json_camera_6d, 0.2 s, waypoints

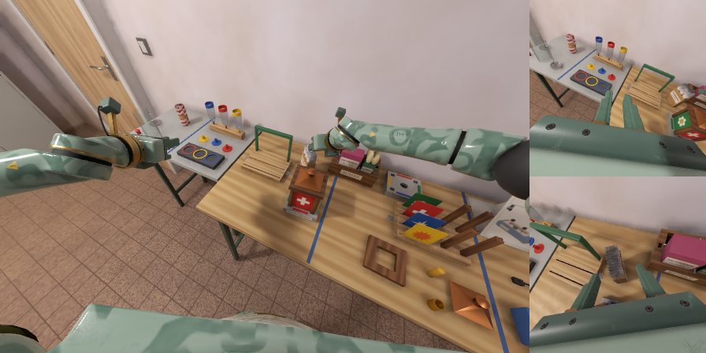R 207 -109 660, -4 0 100, 100 -6 4, 64. L -258 -95 480, 17 -32 93, 98 14 -13, 19. Base. Head 6 49. Camera 629, 0 -66 -75
{"right": {"position": [0.207, -0.109, 0.660], "rotation": [-0.056, -0.998, -0.004, 0.998, -0.056, 0.042], "gripper": 0.064}, "left": {"position": [-0.258, -0.095, 0.480], "rotation": [0.093, -0.935, -0.341, 0.981, 0.145, -0.129], "gripper": 0.019}, "base": [0.000, 0.000, 0.000], "head": [0.099, 0.851]}

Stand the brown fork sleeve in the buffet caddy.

{"right": {"position": [0.200, -0.107, 0.661], "rotation": [-0.064, -0.998, 0.002, 0.996, -0.064, 0.055], "gripper": 0.064}, "left": {"position": [-0.257, -0.095, 0.480], "rotation": [0.094, -0.935, -0.341, 0.981, 0.145, -0.129], "gripper": 0.019}, "base": [0.000, 0.000, 0.000], "head": [0.099, 0.851]}
